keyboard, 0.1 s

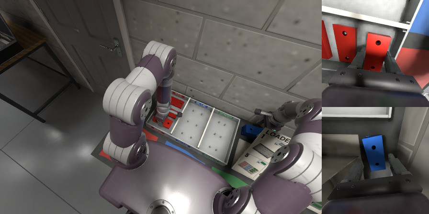R 556 756 299, -1 100 1, 30 0 95, 74. L 12 787 366, 0 100 0, -48 0 -88, 54. Base. Camera 846, 0 86 51, 100 0 0

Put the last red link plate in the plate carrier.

L> f2 x10
